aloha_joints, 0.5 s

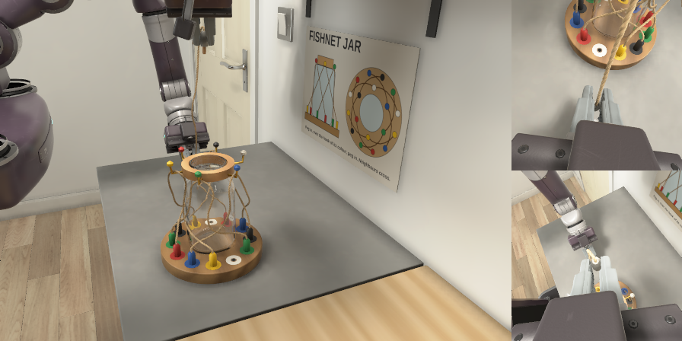R joints 13 14 -11 124 -124 -63 64, 423 -103 402, 23 70 -67, 95 -31 0, 12. L joints 0 53 13 105 -98 -46 12, 423 28 82, 0 -71 -71, -100 -1 1, 12. Torso joints 772. Base. Camera 235 -812 487, 34 84 -42, 93 -37 0
[-0.008, 0.925, 0.235, 1.830, -1.710, -0.797, 0.218, 0.13, 0.223, 0.238, -0.191, 2.162, -2.168, -1.095, 1.113, 0.13, 0.772, 0.000, 0.000, 0.000]

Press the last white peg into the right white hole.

[0.087, 0.808, 0.162, 1.885, -1.912, -0.848, 0.391, 0.00, 0.485, 0.541, -0.150, 1.882, -2.348, -1.321, 0.821, 0.00, 0.772, 0.000, 0.000, 0.000]
